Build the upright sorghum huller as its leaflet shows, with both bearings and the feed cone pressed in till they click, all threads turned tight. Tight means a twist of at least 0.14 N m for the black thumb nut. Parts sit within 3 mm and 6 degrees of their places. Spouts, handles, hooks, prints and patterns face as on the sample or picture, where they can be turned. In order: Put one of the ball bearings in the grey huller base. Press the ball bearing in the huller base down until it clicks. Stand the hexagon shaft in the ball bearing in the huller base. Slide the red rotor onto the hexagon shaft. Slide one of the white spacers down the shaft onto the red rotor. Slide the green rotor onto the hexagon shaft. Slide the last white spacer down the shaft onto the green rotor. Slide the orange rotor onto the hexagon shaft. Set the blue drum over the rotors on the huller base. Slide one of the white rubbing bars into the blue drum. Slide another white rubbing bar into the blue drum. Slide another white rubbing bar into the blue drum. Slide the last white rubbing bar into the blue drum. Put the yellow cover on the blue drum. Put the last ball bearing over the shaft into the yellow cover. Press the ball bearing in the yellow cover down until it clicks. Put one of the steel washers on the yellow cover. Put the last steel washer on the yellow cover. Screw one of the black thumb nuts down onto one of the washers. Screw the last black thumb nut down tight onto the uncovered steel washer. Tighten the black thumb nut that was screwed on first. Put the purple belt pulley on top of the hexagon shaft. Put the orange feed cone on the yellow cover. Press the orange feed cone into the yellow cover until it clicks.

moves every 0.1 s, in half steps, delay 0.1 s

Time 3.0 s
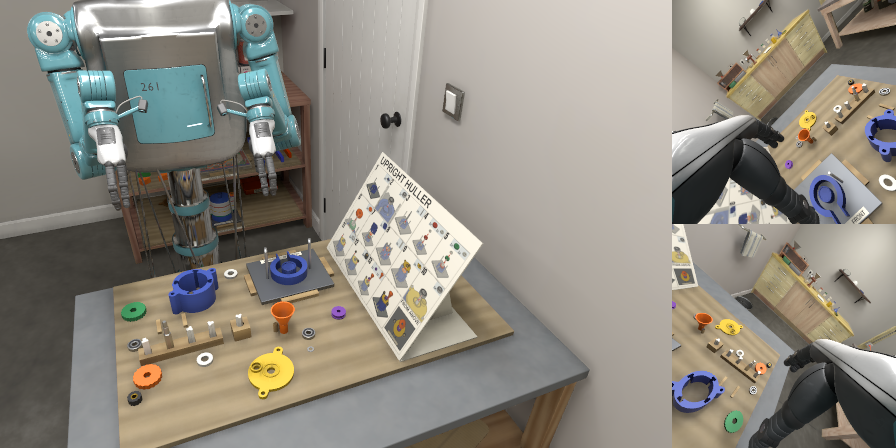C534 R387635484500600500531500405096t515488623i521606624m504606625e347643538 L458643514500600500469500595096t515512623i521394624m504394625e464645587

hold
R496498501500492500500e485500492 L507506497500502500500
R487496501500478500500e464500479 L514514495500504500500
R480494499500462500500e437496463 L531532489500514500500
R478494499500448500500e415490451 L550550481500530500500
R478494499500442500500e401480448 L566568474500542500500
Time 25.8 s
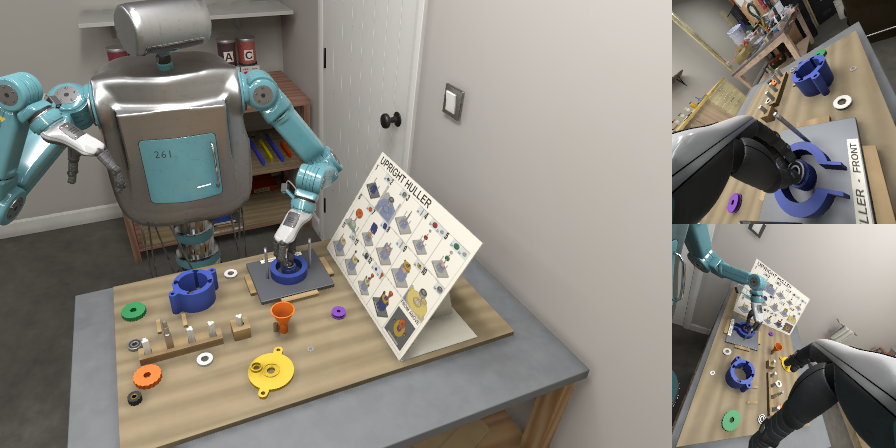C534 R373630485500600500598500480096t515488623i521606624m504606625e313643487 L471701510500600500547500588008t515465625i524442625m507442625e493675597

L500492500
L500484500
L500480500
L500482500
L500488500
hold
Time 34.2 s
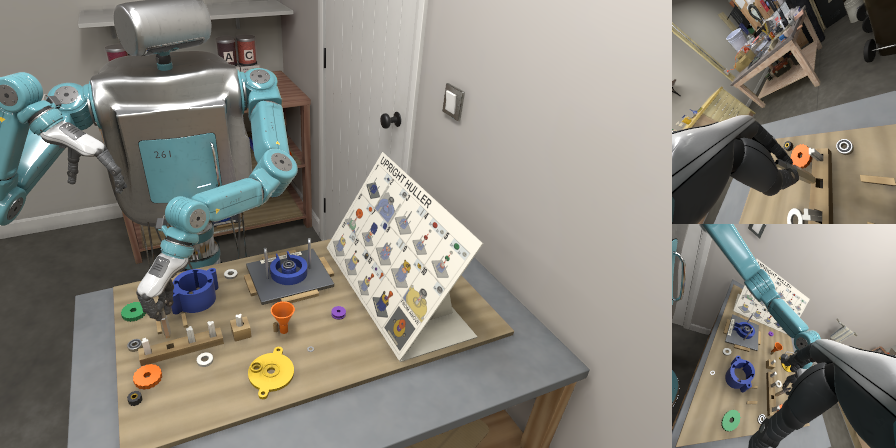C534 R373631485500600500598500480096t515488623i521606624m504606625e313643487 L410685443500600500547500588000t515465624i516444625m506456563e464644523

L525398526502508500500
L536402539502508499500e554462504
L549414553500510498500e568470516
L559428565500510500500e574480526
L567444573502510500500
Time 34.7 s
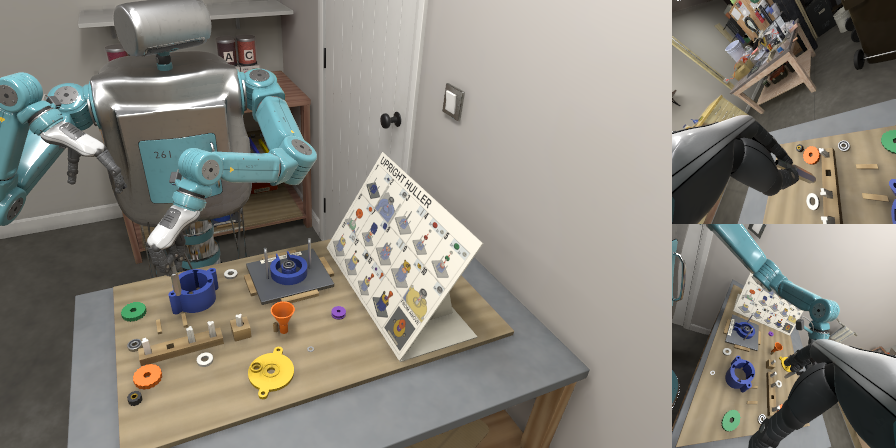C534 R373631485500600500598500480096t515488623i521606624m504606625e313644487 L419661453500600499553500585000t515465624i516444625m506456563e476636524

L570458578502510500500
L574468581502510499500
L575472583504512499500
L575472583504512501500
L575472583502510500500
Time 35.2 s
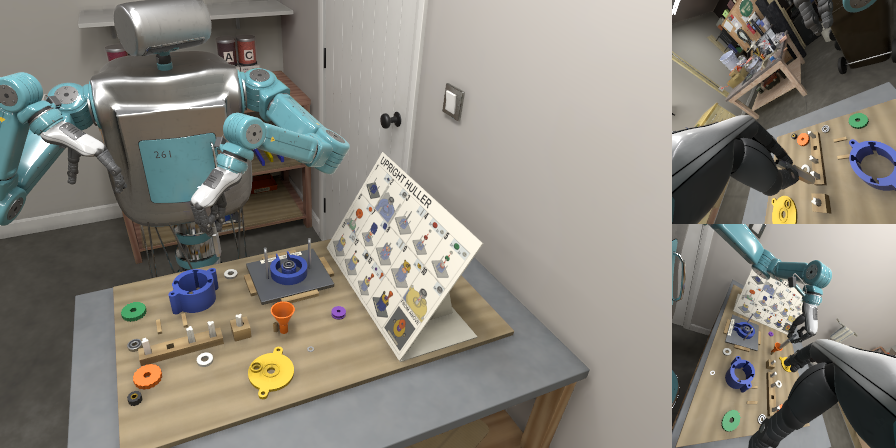C534 R373631485500600500598500480096t515488623i521606624m504606625e313644487 L438650473500600500561500579000t515465624i516444625m506456563e496635536

L575474583502510499500
L575476583502510499500
L575484583502510500500
L575496583502510500500
L570518578504510501500
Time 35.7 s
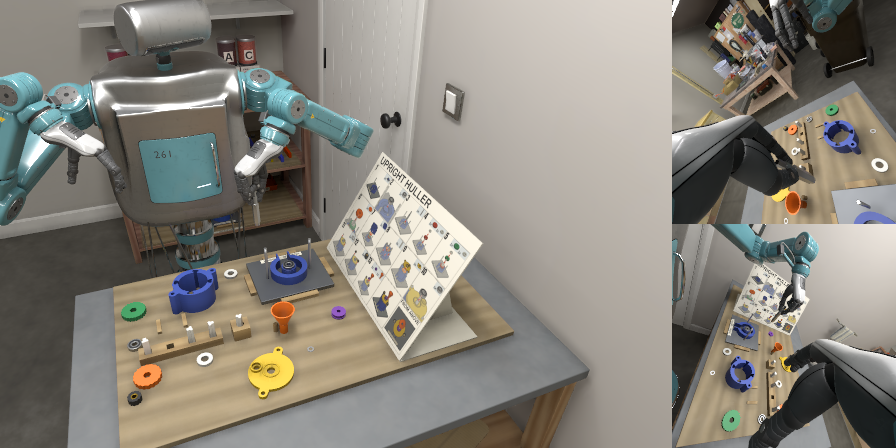C534 R373631485500600500598500480096t515488623i521606624m504606625e313644487 L457644495501600500568500574000t515465624i516444625m506456563e512633556

L562542568504510501500
L547572552502510500500e524504600
L535592537502510499500
L520600521502508499500
L508596510500506500500
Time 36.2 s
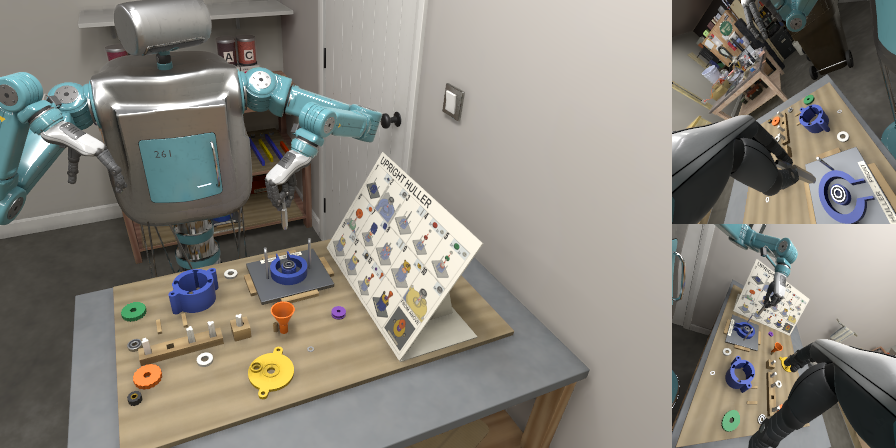C534 R373630485500600500598500480096t515488623i521606624m504606625e313643487 L471660509501600501574498567000t515465624i516444625m506456563e521634581

L501574502
L500548500
L500526500
L500514500
hold
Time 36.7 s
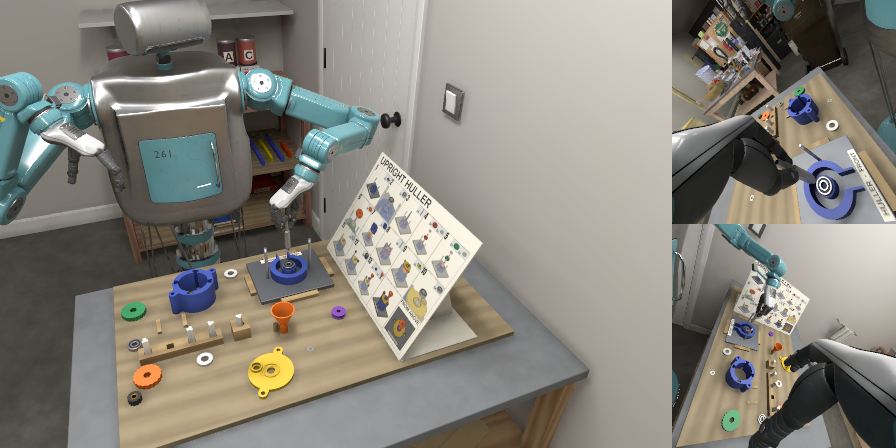C534 R373630485500600500598500480096t515488623i521606624m504606625e313643487 L471675510501600501575499566000t515465624i516444625m506456563e520638587

hold
hold
hold
hold
L500510502
L500522502500500502500
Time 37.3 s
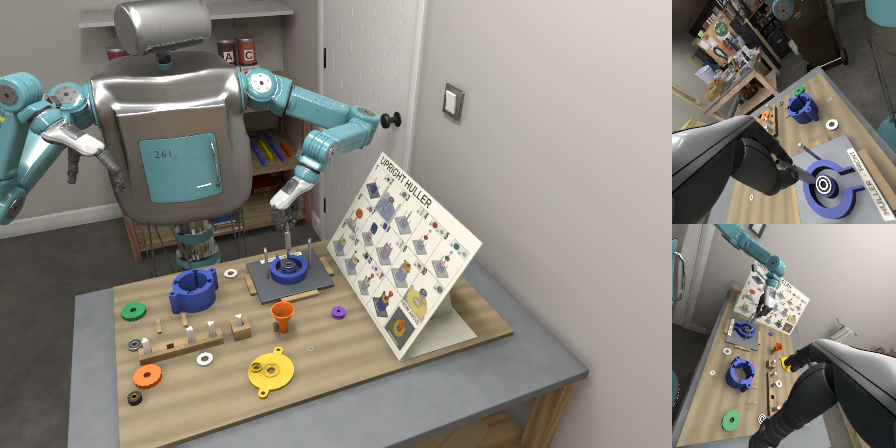C534 R373630485500600500598500480096t515488623i521606624m504606625e313643487 L471676510501600501575499566000t515465624i516444625m506456563e520639587

L500534502497500503500
L500540502495500503500
L501538502
L502528500498498501500
L500514500
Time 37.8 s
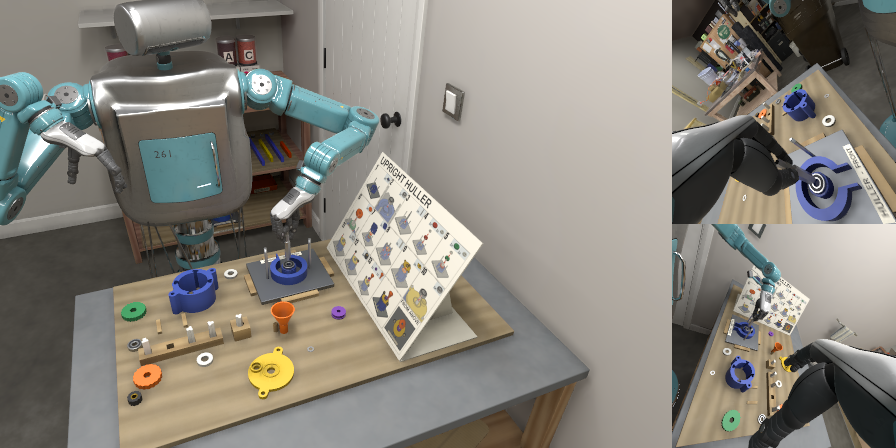C534 R373630485500600500598500480096t515488623i521606624m504606625e313643487 L471684510499600499575501566000t515465624i516444625m506456563e519641590

hold
hold
L500500500
hold
hold
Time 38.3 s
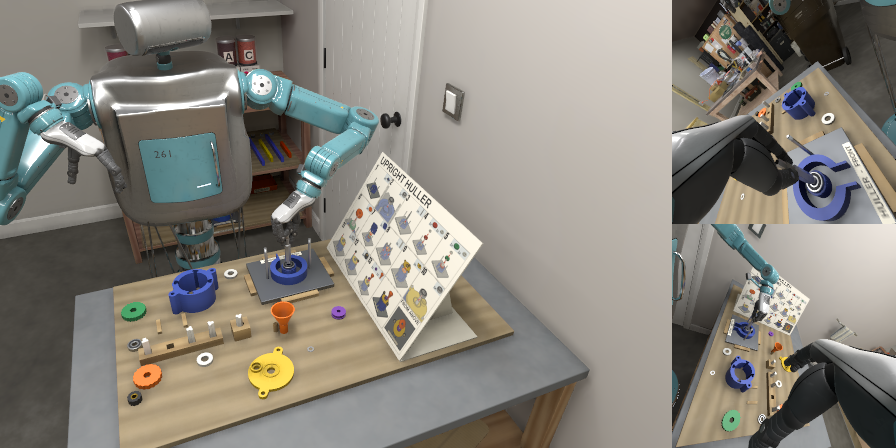C534 R373630485500600500598500480096t515488623i521606624m504606625e313643487 L471686510499600498575502567000t515465624i516444625m506456563e519641591

L500502500
hold
L500504500
L500504500
L500504500
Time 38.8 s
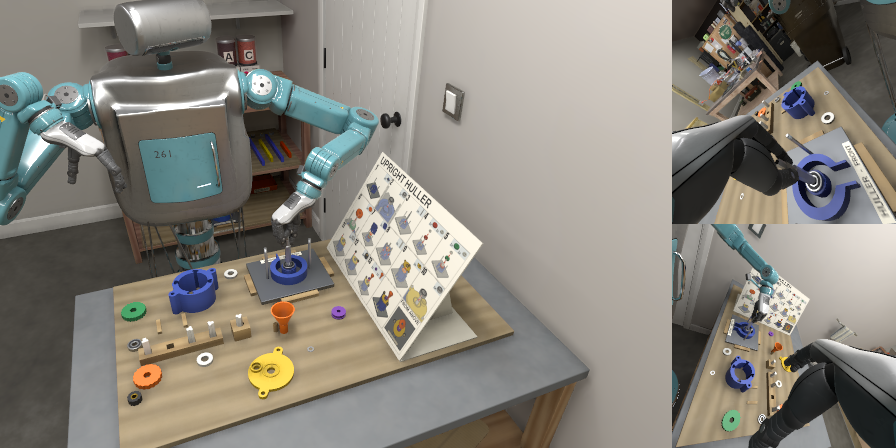C534 R373630485500600500598500480096t515488623i521606624m504606625e313643487 L471687510499600498575502567000t515465624i516444625m506456563e519641591

L500504500
L500506500
L500508500
L500512500
L500498500
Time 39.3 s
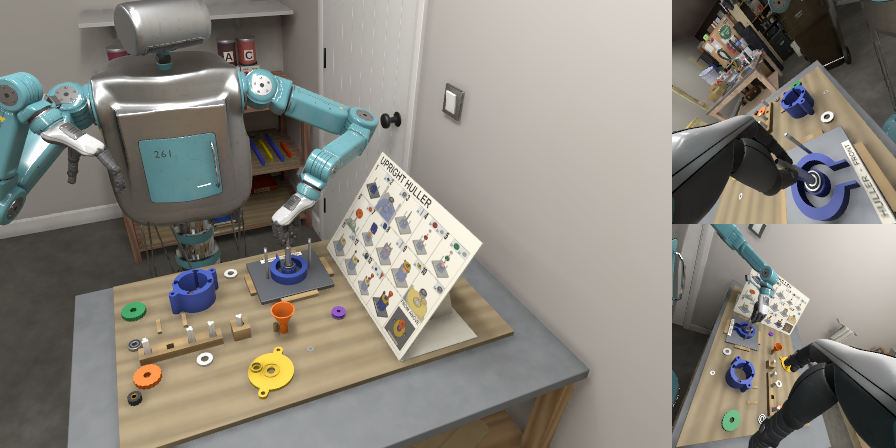C534 R373630485500600500598500480096t515488623i521606624m504606625e313643487 L471688510499600498575502567000t515464624i516444625m506456563e519642591

hold
hold
L500498500
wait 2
L500502500
L500506502t502482494i503516494m500499500
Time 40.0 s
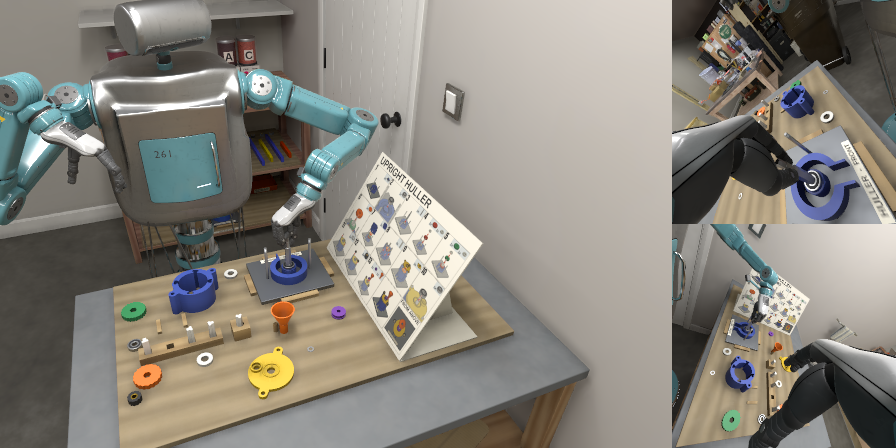C534 R373630485500600500598500480096t515488623i521606624m504606625e313643487 L471688510499600498575502567000t515465624i516444625m506456563e519642591

L500510502t502480492i503519492
L502514500
L504518501
L504520501t503481493i504520491m500500499
L503520503
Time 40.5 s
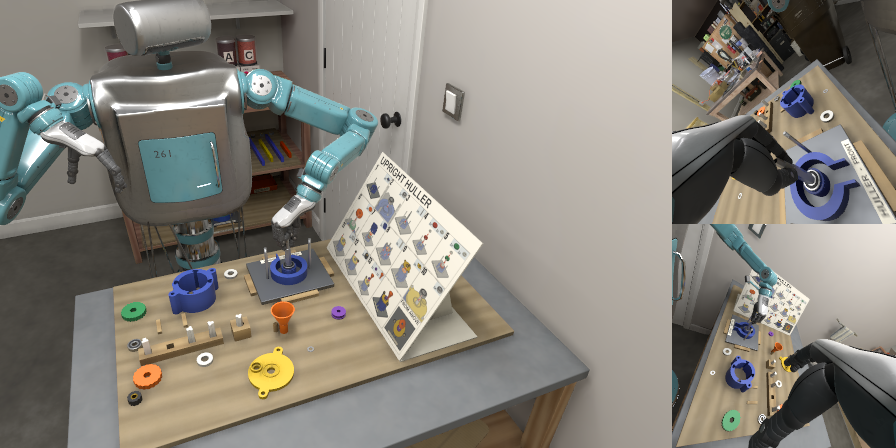C534 R372630485500600500598500480096t515488623i521606624m504606625e313643487 L471689510499600498575503567000t514463623i516444625m506455563e519642591

L503520503
L505522503i503519492
L503520503
L503516503
L501512502
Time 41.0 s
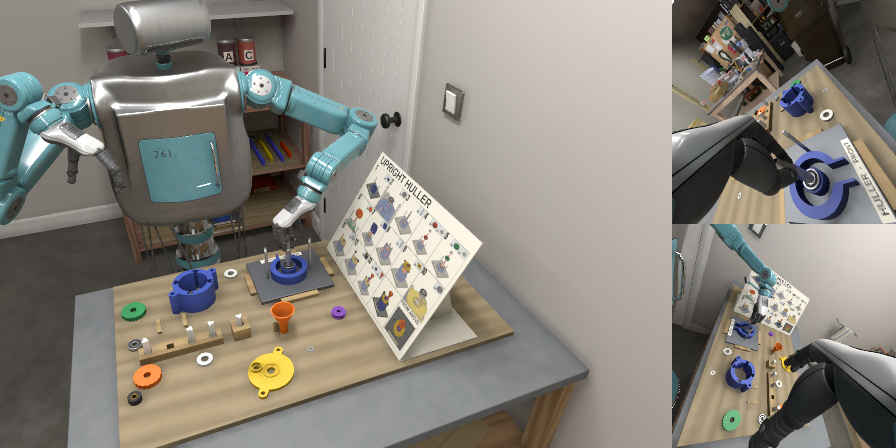C534 R372630485500600500598500480096t515488623i521606624m504606625e313643487 L471690510498600497575503567000t515463623i516444625m506455562e519642591

L500506502
L500504502
L500504502
hold
hold
L500500500500500500500
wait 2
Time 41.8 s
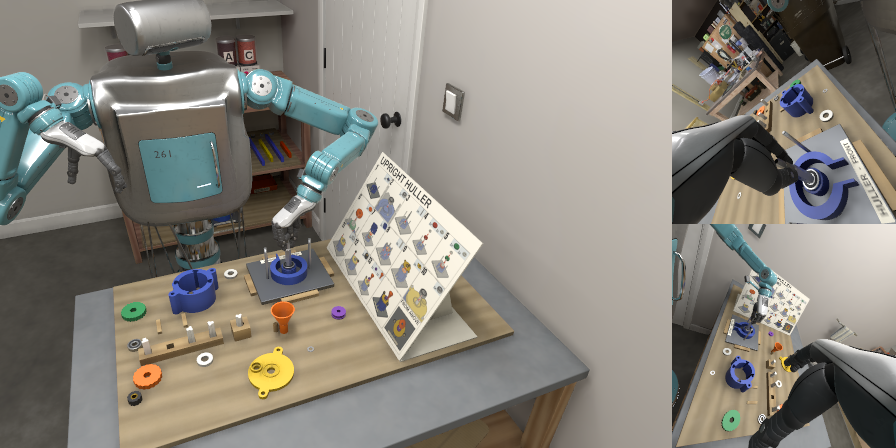C534 R373630485500600500598500480096t515488623i521606624m504606625e313643487 L471689510499600498575503567001t515465624i516443625m506455562e519642591

L500500500
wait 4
Lt502486495i502514494
Lt501496499i501504499
Lt500501500i500499500
Lt500501500i500499500
Lt500502500i500498500
Lt500502500i500498500
Lt500505500i499495500m500500502
Li499495500m500501505
Lm500503506
Lm500501504
Li500499500m500500502
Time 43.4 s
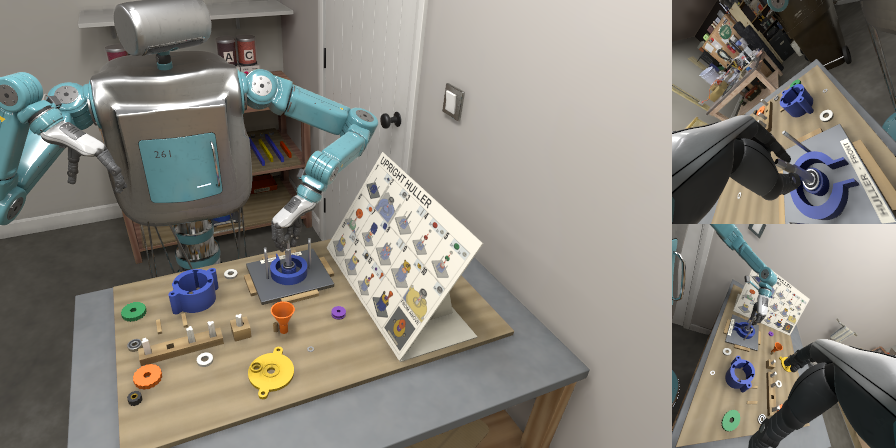C534 R373630485500600500598500480096t515488623i521606624m504606625e313643487 L471689510499600498575502567009t514471624i515436625m506456567e519642591

Lm500500502
L500498500t501500501m500500502
L500492500m500500502
L500480500m500500502
L501456502502502500500m500500502
L505438505m500500502
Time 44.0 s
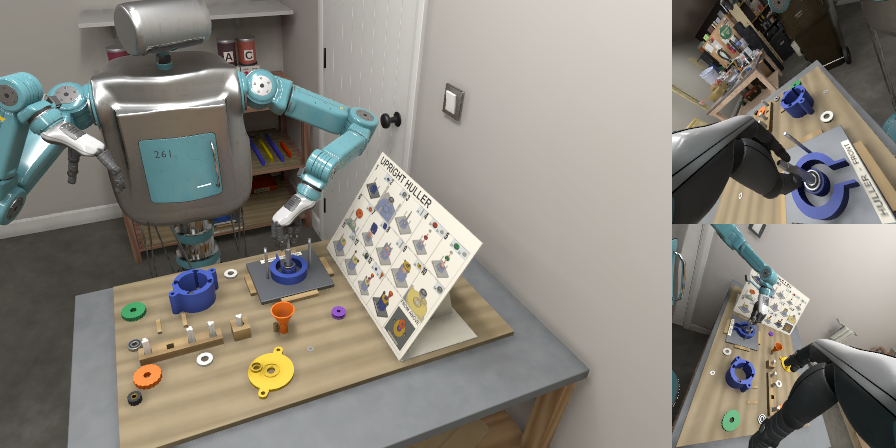C534 R373630485500600500598500480096t515488623i521606624m504606625e313643487 L471688510499600498575503567010t515471625i516435625m506457571e519641591

L510434509m500500502
L519444517m500500502
L529468525
L532494528m500499501
L526512522m500499501
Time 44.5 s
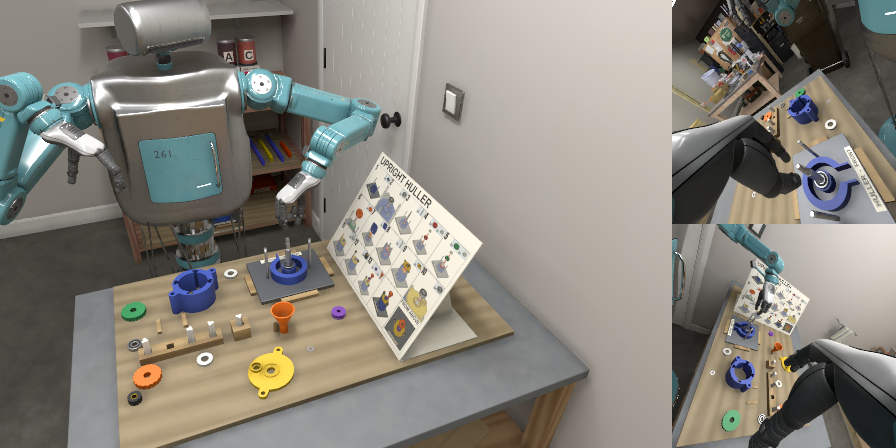C534 R373630485500600500598500480096t515488623i521606624m504606625e313643487 L475674513499600498575502566010t515471625i516435625m506457573e521634594

L515518514
hold
L502504500
hold
hold
hold
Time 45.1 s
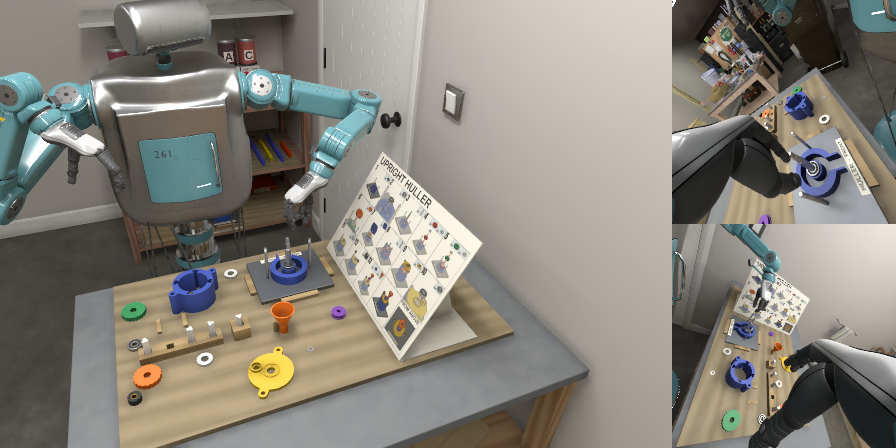C534 R373630485500600500598500480096t515488623i521606624m504606625e313643487 L479676517498600499575502566010t515471625i516435625m506456574e522630599

Lt500506501i500493502m499500506
Lt500518502i501482503m499494525
Lt500532500i504468500m498470544
Lt500534497i506471498m502447542
Lt500525496i505479496m502452525
Li503489497m500468507
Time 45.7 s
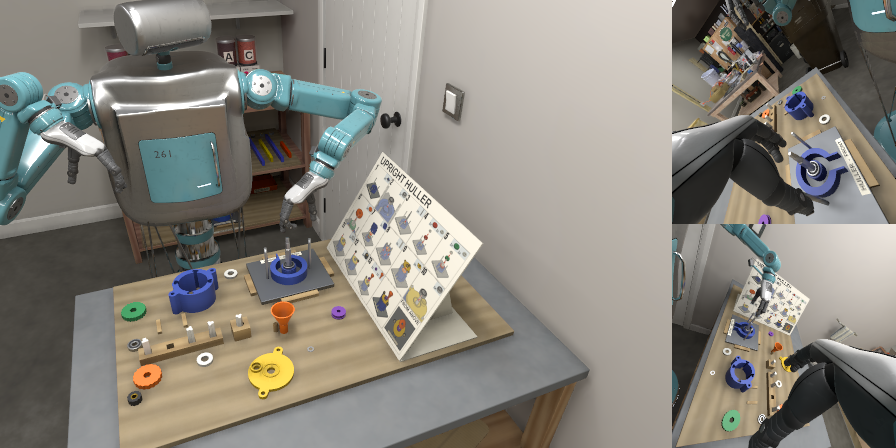C534 R373630485500600500598500480096t515488623i521606624m504606625e313643487 L479676517498600499575502566079t515504625i521402626m506419623e522630599

Lt500505499i502495498m500482500
hold
Li501499500
hold
L501500502t500497501i500509501m500504500
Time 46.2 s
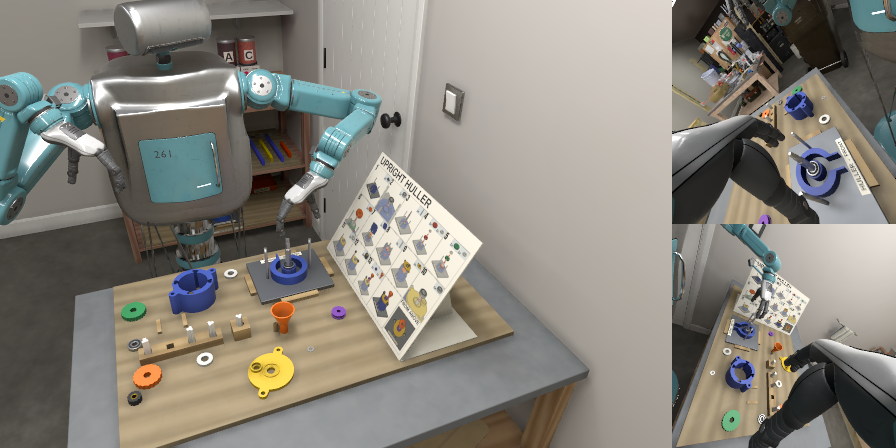C534 R373630485500600500598500480096t515488623i521606624m504606625e313643487 L479676517498600499575502566096t515512623i524394624m507394625e522630599

L507498512500498500500t500491501m500510500
L516494526500496500500t500489501m500513500
L529488552500490500500t500494500i500506500m500505500
L540482573500482500500t500495500m500505500
L549478589500470500500e462324582
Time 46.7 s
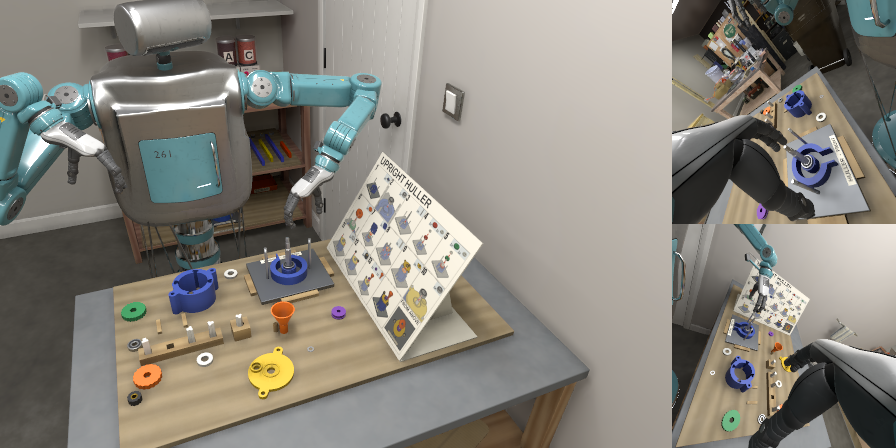C534 R373631485500600500598500480096t515488623i521606624m504606625e313643487 L484674524499600498571502570082t515502624i524406625m506405625e522621606

L556476595502460500500t500489501i500506501m500507500
L561474599500456500500t500496500i500502500m500501500
L561476600500456500500t500501500i500499500
L559476600502456500500
L559478598502456500500t500503500
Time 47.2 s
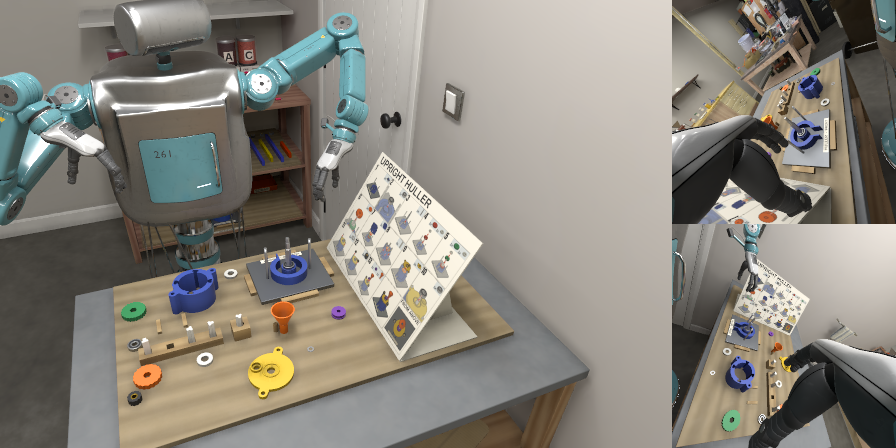C534 R373631485500600500598500480096t515488623i521606624m504606625e313643487 L499668549499600497542503591073t515497625i524409625m506408625e507585629

L564478595502458499500
L569478592502458499500
L577478586504458501500e435506550
L587478574504458501500e457512535
L598482554502458500500e486516517
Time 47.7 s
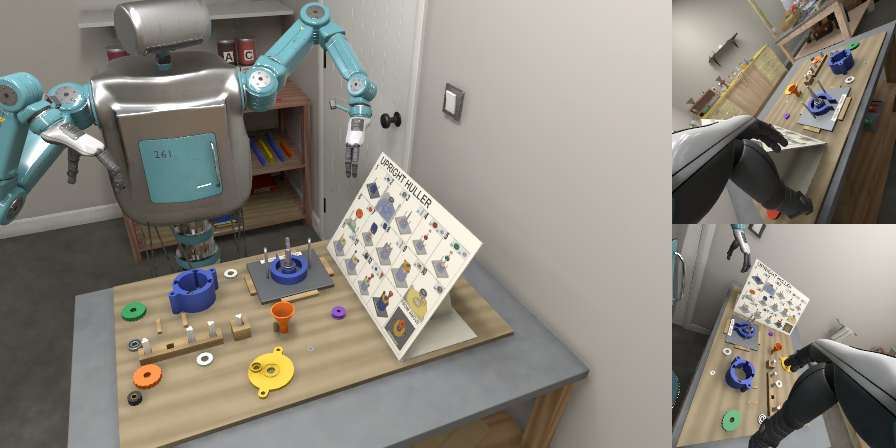C534 R372631485500600500598500480096t515488623i521606624m504606625e313644487 L517662573500600499505501600076t515499625i524408625m506408625e486582648

L605488533502458500500e513508497
L610502511502458500500
L606516496502460499500
L584540491502468499500
L560558491500476498500
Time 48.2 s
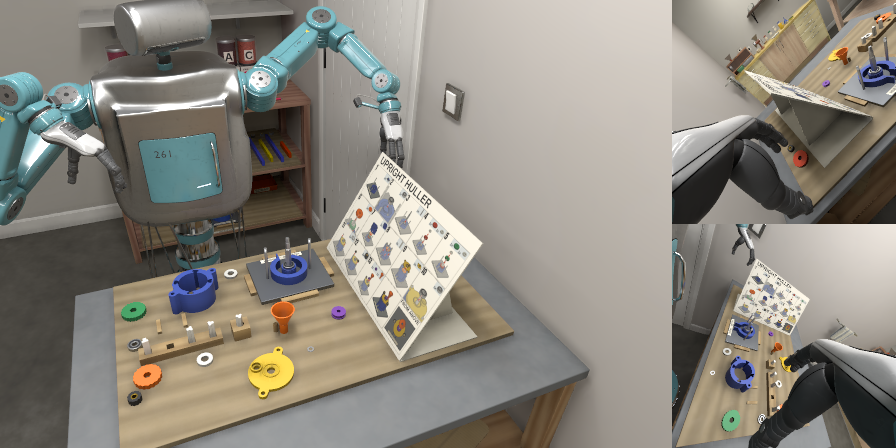C534 R373630485500600500598500480096t515488623i521606624m504606625e313643487 L544662578499600500468500595076t515499625i524408625m506408625e490584647

L532556495500486498500
L513542497
L502526499
L500514498
hold
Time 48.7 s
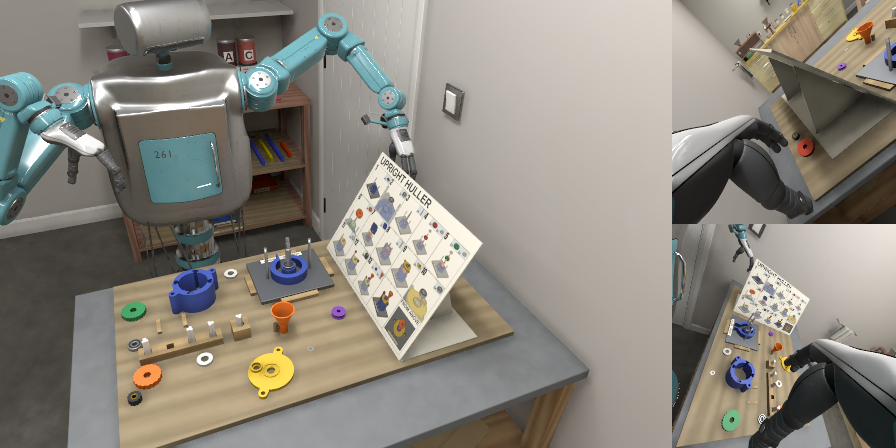C534 R373630485500600500598500480096t515488623i521606624m504606625e313643487 L550673577500600500460500592076t515499625i524408625m506408625e498588642

hold
L498500500
hold
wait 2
L504508493
L506518483500504500500
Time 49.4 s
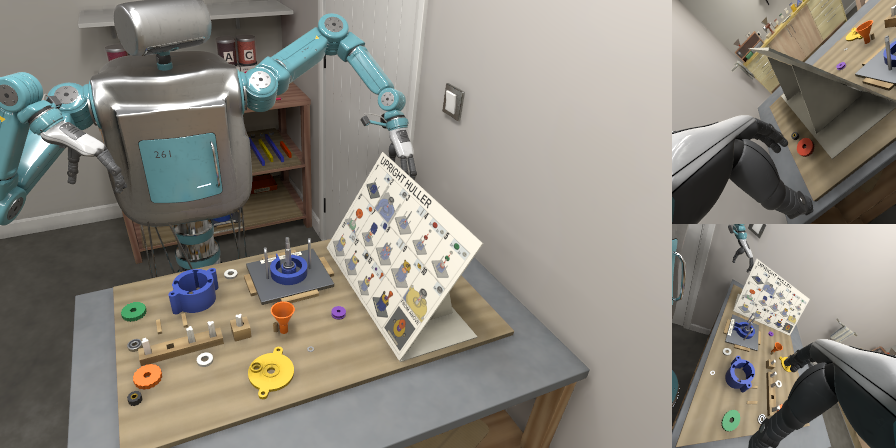C534 R373630485500600500598500480096t515488623i521606624m504606625e313643487 L550674577500600500460500592076t515499625i524408625m506408625e498588642

L514536468500514500500
L519552453500526500500
L524566440500534500500
L526574432500540500500
L527578430500542500500
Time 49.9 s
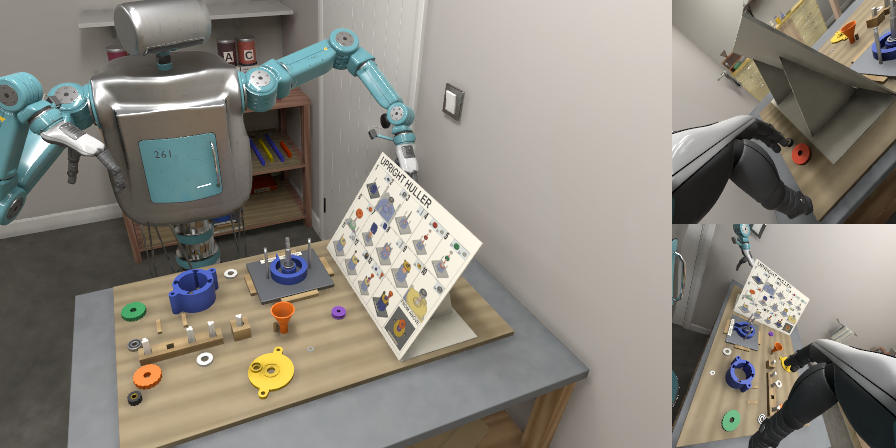C534 R373630485500600500598500480096t515488623i521606624m504606625e313643487 L554684568500600500476500597076t515499625i524408625m506408625e508600636

L527576430500542500500
L525570438500538498500
L523560446499530498500
L517542461499518498500
L510526476
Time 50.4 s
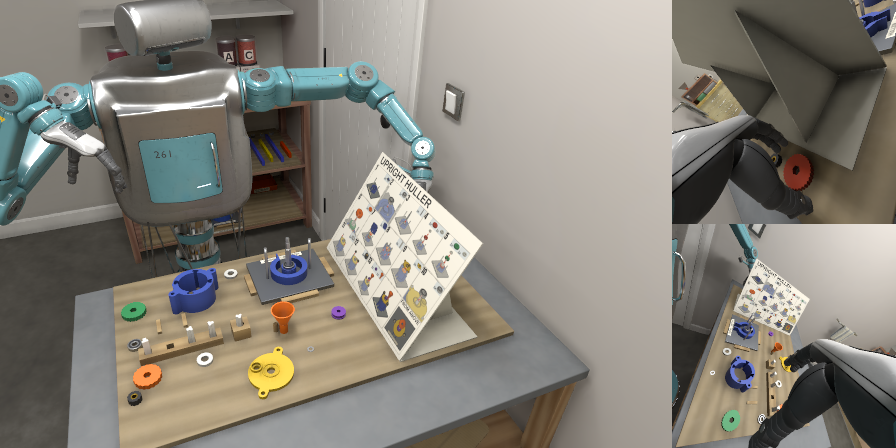C534 R373630485500600500598500480096t515488623i521606624m504606625e313643487 L560703551500600500510500599076t515499625i524408625m506408625e520617614

L505516489
L503508495500500500500
hold
hold
L500500500
